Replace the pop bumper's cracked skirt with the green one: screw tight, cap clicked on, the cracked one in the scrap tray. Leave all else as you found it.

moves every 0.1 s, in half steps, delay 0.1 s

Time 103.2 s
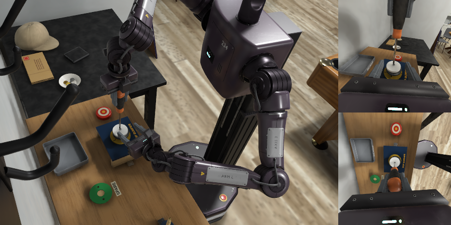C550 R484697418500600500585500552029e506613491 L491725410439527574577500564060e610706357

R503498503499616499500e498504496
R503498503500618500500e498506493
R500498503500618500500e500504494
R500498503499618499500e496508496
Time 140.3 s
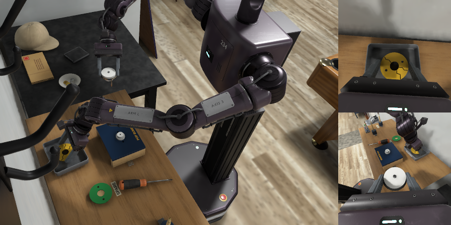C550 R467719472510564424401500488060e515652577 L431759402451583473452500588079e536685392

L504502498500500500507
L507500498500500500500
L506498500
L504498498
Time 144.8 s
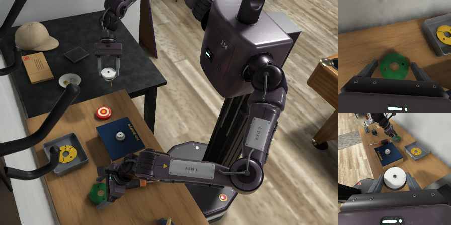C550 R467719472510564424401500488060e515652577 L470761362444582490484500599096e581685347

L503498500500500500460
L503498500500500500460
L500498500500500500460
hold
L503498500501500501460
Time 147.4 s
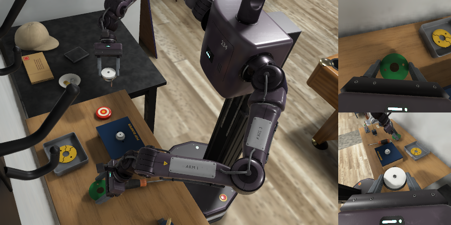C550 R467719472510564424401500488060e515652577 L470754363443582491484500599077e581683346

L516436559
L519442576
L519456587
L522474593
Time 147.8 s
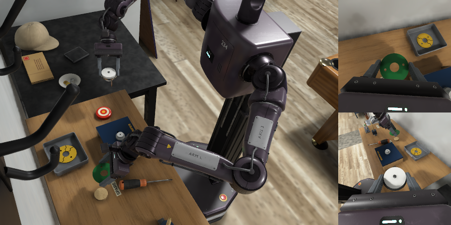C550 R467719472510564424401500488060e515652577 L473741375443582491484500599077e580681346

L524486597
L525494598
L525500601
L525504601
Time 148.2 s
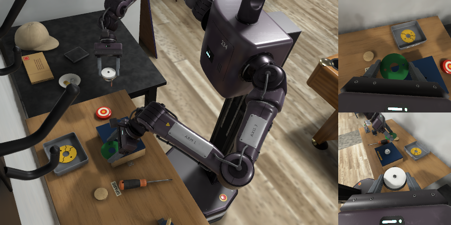C550 R467719472510564424401500488060e515652577 L478737396443582491484500599077e572683350

L523506589
L519510567
L514518541
L508522518
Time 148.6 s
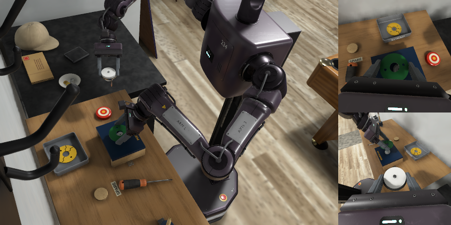C550 R467719473510564424401500488060e515652577 L482739415443582491484500599077e562688358

L504518504
L503508500
L503502497
hold
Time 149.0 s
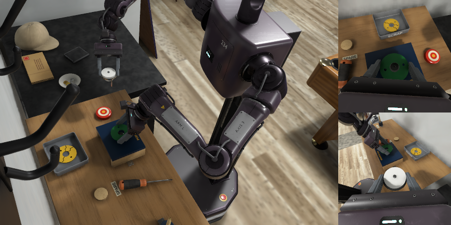C550 R467719472510564424401500488060e515652577 L482743417444582491484500599077e562690360

hold
hold
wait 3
L500500500
L497502500
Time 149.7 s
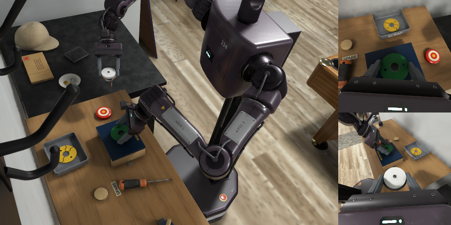C550 R467719472510564424401500488060e515652577 L482743417444582491484500599077e562690359

L499506499
L501508499
L503508500
L503510500
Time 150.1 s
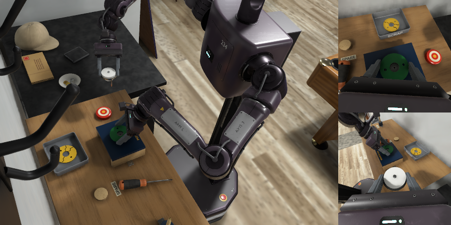C550 R467719472510564424401500488060e515652577 L481744417444582491484500599077e562690360

L504510498
L504510498
L503508500
L503506500
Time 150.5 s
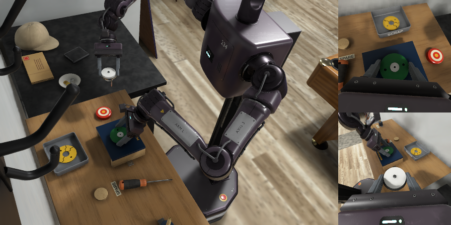C550 R467719472510564424401500488060e515652577 L482747417444582491484500599077e563691359

hold
hold
L504500498500500500521
hold
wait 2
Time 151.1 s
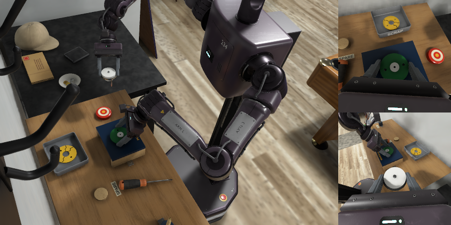C550 R467719472510564424401500488060e515652577 L482747417443582490484500599077e563691359

hold
L501500496
L503498497
L504494498
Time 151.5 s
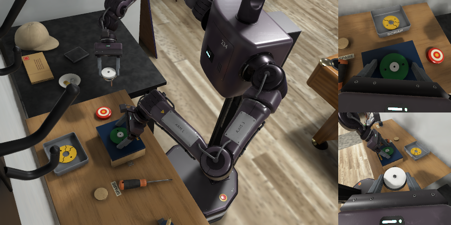C550 R467719472510564424401500488060e515652577 L482747418443582491484500599098e563691359

L511480500
L524460504e490484499
R504498498 L535446501500500500472e484464491
R507498493 L545446488e491446478
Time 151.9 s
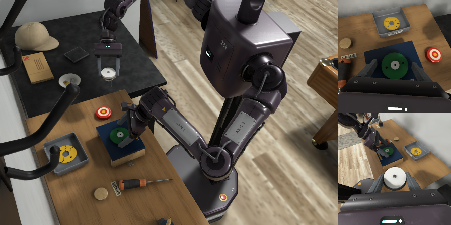C550 R467719472510564424401500488060e515652577 L484743418443582491484500599098e562689359

R512500476 L553458468501498499500e512436464
R518502449 L561482445500496497500e541440448
R524506426 L565500423501496496500e579458440
R527508413 L567506415e608476445
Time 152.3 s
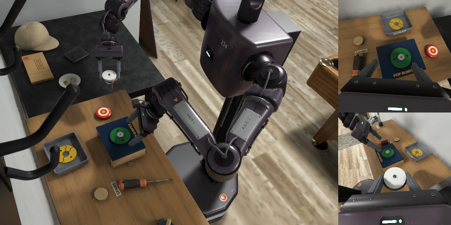C550 R469720467510564424401500488060e512651574 L495735411444582490482500598090e566677351

R532506409 L567508412500498497500
R533508410 L566510413500498497500
R532508409 L563510419500496497500
R530508407 L556514424
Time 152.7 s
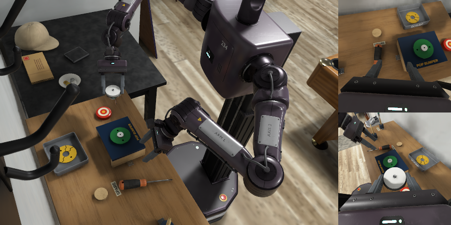C550 R475722447510564424401501488060e503651564 L509737392446584489481500598070e592672340

R530508407 L538522434501498499500
R529510409e458502419 L512536453
R526514417 L489548473
R521520437 L477550486
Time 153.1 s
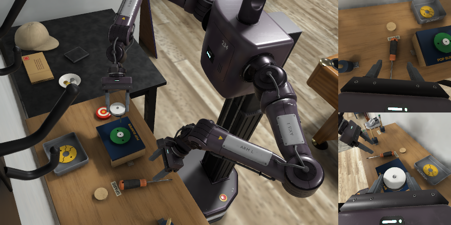C550 R482725426510564424401500488060e493651548 L517742378447584489479500598070e611666339

R513526460 L476542496
R508528483 L484524502
R506528497 L494510503
R503518503
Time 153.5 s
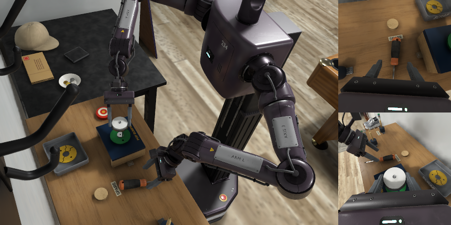C550 R484731416510564424401500488060e489655538 L512752376448585489479500598070e608670339

R500508503 L501498501
hold
hold
hold
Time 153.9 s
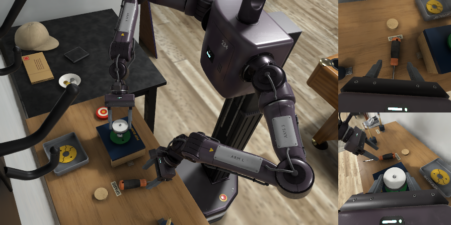C550 R485733416509564424401500488060e489656537 L512752376448584489479500598070e608670339

hold
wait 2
R502498504
R500498506 L500498503
R500498506
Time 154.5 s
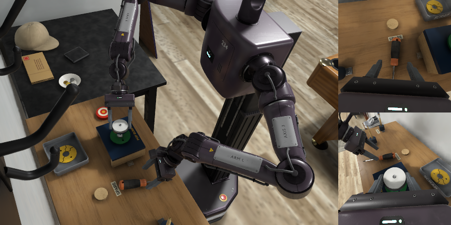C550 R485733416510564424401500488060e489656537 L512752376448584489479500598070e608670339

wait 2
L501498501500500500490
R503500503 L500500503
R503506503 L499504501
R503510503499500501500 L496508502
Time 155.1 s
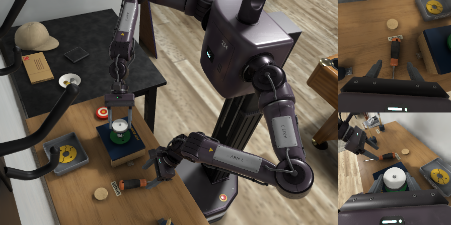C550 R485734416510564424401500488060e489656537 L511752376448584489479500598070e607670339

R501508501 L494508500
R501508501 L496508502
R501508501 L497508500499502499500
R501508501 L497508500
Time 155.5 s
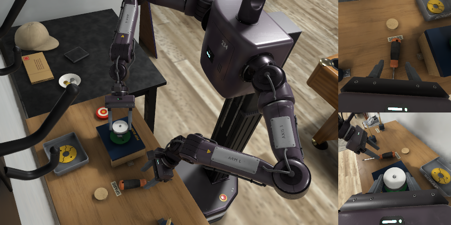C550 R485736416509564424401500488060e489658537 L510754376448584489479500598060e606671339

R500508503 L496506502
R502508504 L496508502
R503508503 L497508500
R501506501 L499504501
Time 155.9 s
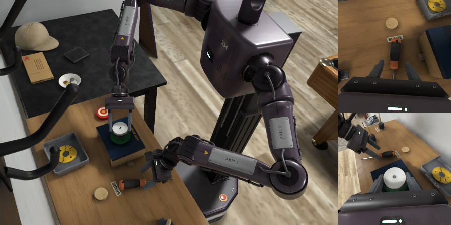C550 R485738416509564424401500488060e489659537 L509756375448585489480500598060e605672340

hold
hold
L499504501
R501500501 L494510500
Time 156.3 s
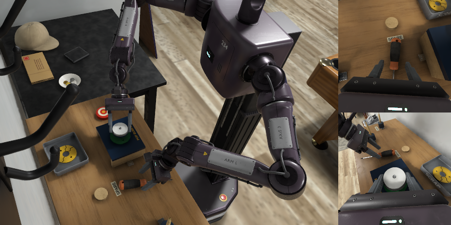C550 R485739416509564424401500488060e489659536 L509757375448585489480500598060e604673340

R501510501 L490516499
R501518501 L489518497
R501514501 L490516499
R503506503 L493510502
